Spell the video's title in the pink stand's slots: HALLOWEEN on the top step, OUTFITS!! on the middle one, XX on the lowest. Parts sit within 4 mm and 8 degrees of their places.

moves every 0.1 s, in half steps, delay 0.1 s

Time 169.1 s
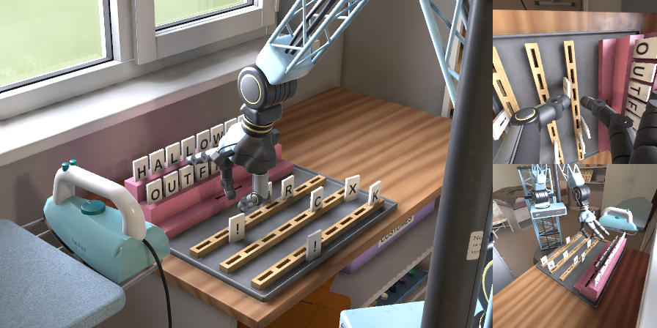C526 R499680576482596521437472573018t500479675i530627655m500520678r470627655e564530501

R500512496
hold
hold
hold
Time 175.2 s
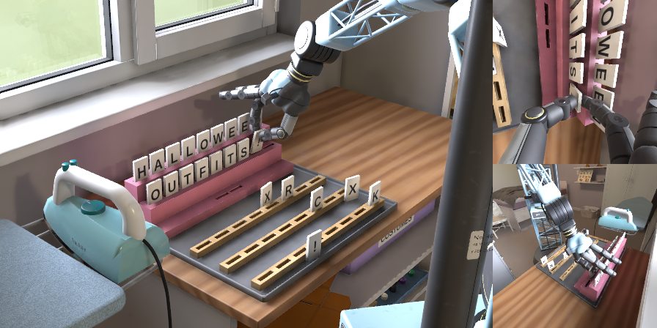C526 R514675651460588525434453559002t500493675i530627655m500517680r470627655e592560544

R494510500498502490500
R491508499499502487500
R488506498501500487500
R493506499502500488500
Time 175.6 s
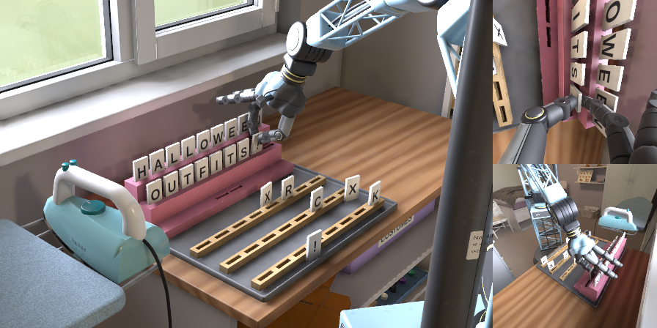C526 R513677651466591525432458560002t500493675i530627655m500518680r470627655e587560544

hold
R497500499500502496500
hold
hold
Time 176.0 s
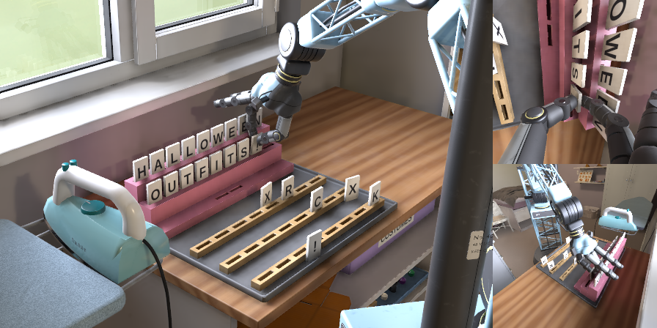C526 R512677651470592525430461560002t500493675i530627655m500518680r470627655e582560543

Rt500490500m500499500
Rt500492499
R500500500t500493498
Rt500494500m500499500
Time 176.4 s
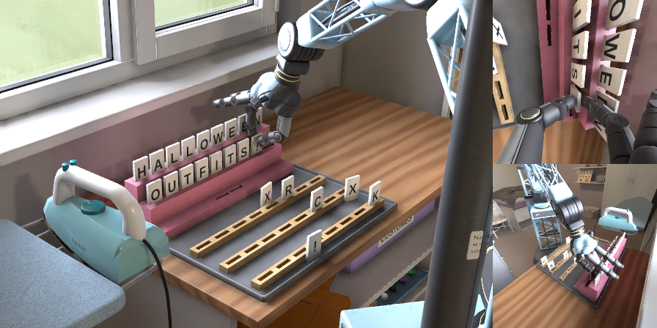C526 R512677651470592525430461560008t500487674i530627655m500518680r470627655e581560543

Rt500498501
Rm500499499
Rt500501501
Rm500498498
Rm500498499
Rm500497499
Rm500497500
Rm500497501
R502498499m500497501
R502486499
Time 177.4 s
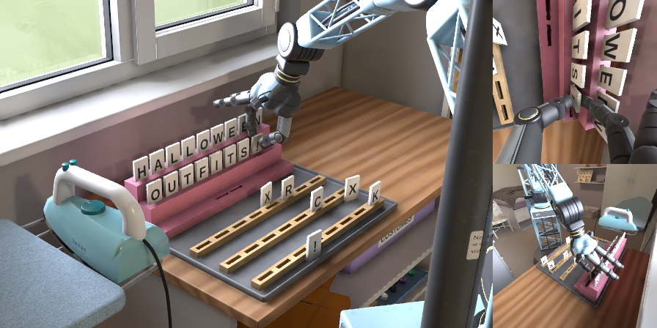C526 R512677651470592525430461560010t500484675i530627655m500517680r470627655e581560543

R502472495
R508466468m500497498
R518474434m500500498
R527484409
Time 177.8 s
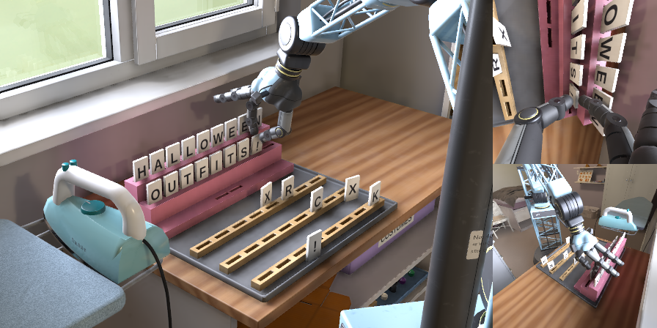C526 R513673649470592525430461560008t500484675i530627655m500516680r470627655e582557541

R529492397497502499500t500498500m500504499
R531500394497502497500t500496501m500504499
R531502392496504495500t500496501
R531506392493504494500t500497501
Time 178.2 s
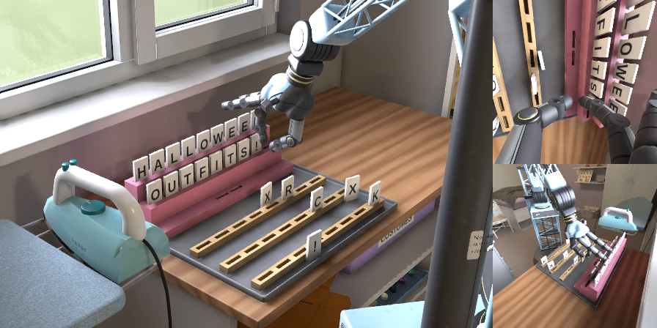C526 R518671629471592526431461561012t500483675i530627655m500518678r470627655e587543528

R529506393493506494500m500501500
R530508394493506494500t500498500m500501500
R531508394493506494500
R531510394493504494500
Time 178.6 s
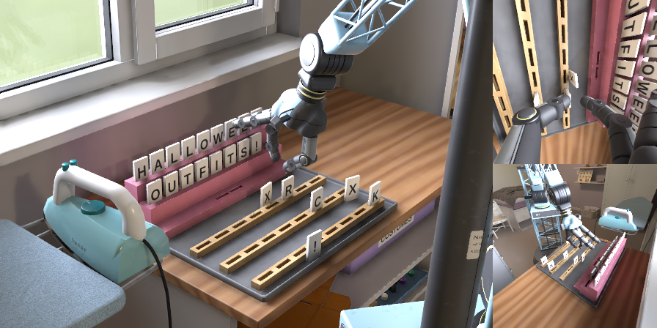C526 R525673606475594524432465565017t500480676i530627655m500520678r470627655e587532515

R530512394493504494500
R529514393493504494500
R530516394496504495500
R531518398497504497500
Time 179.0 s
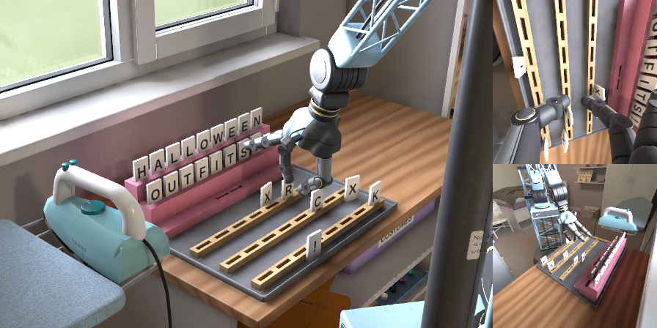C526 R531675584479595522433470568018t500479676i530627655m500520678r470627655e587525502

R527518404
R523520419
R517520437
R512518460
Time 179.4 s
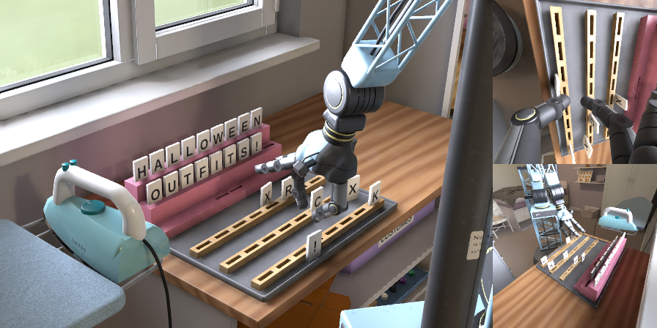C526 R537679565480596521434471570018t500479676i530627655m500520678r470627655e588520492

R507516480
R503510492
hold
hold
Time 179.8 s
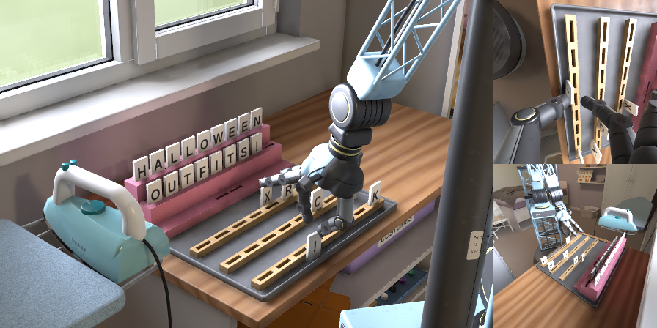C526 R538682559480596521434471570018t500479676i530627655m500520678r470627655e588520492

hold
hold
R501510502
R501520502499500498500
R501530502
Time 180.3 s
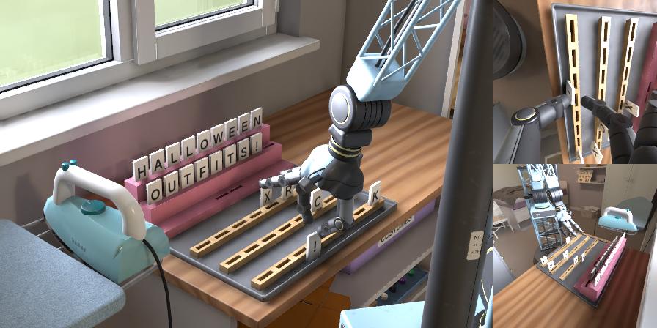C526 R539683559481596520434472570018t500479676i530627655m500520678r470627655e588520492

R502530499
R502524499500502500500
R502516499
R500508500
